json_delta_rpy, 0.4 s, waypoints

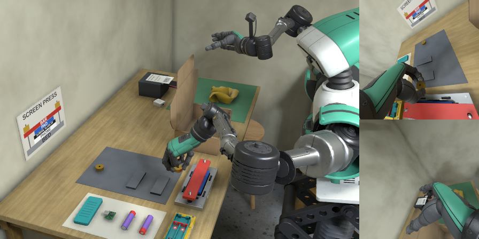R 504 -208 360, 95 3 -30, 4 -100 4, 96, tips 15 -12 123, 21 106 124, 4 106 125, -13 107 122, -28 104 102. L 500 180 76, 0 0 -100, -93 -37 -1, 18, tips 16 -31 123, 25 -63 125, 6 -65 125, -10 -41 57, -21 -40 52. Base. Camera 210 1113 826, 26 -82 -51, -95 -31 2

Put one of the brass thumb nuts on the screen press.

{"right": {"position": {"x": -0.1, "y": -0.3, "z": 0.1}}, "left": {"position": {"x": -50.2, "y": 66.1, "z": -1.2}, "rotation": {"roll": 0.4, "pitch": 0.4, "yaw": 18.3}, "grip": 0.05, "thumb": {"thumb_x": -0.1, "thumb_y": -11.9, "thumb_z": -2.9}, "index": {"index_x": -2.1, "index_y": 6.7, "index_z": -2.0}, "middle": {"middle_x": 0.4, "middle_y": 6.5, "middle_z": -1.9}, "ring": {"ring_x": -0.9, "ring_y": -1.9, "ring_z": -1.4}, "little": {"little_x": 0.0, "little_y": -1.1, "little_z": -1.2}}, "base": {"forward": 0.1, "left": 0.0, "turn_left": 0.0}}
